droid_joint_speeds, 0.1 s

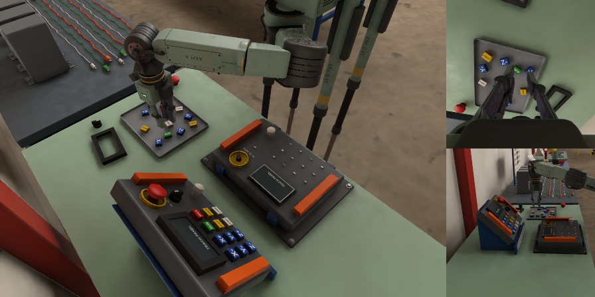R joints -51 111 82 105 67 93 20, 688 -44 105, -1 1 -100, 97 23 -1, 25. Torso joints 573. Base. Camera 962 545 716, -41 -49 -77, -74 67 -3

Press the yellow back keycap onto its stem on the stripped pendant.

[0.63, 0.05, 0.21, -0.39, -0.01, -0.05, -0.50, 0.79, 0.000, 0.000, 0.000, 0.00]
